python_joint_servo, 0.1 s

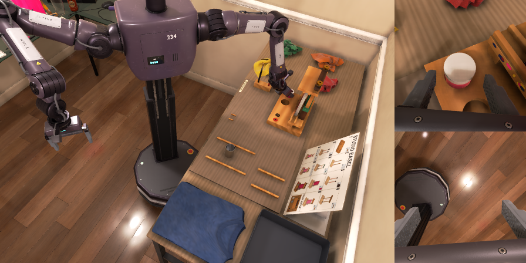R joints 12 118 -19 129 -68 17 125, 321 -399 1159, 0 0 -100, 0 -100 0, 110. L joints -31 84 -52 73 -13 -32 9, 44 764 861, -16 69 -71, 97 22 0, 63. Torso joints 900. Base. Camera 999 -154 2000, -57 21 -80, 30 95 3
right.servo_j([0.203, 2.058, -0.334, 2.257, -1.179, 0.300, 2.181])
right.gripper.move(0.110)
left.servo_j([-0.534, 1.470, -0.914, 1.266, -0.233, -0.559, 0.161])
left.gripper.move(0.063)
torso.move(0.900)
base.move(0.000, 0.000, 0.000)

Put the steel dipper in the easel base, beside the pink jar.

left.servo_j([-0.548, 1.570, -0.913, 1.474, -0.288, -0.669, 0.259])
left.gripper.move(0.072)
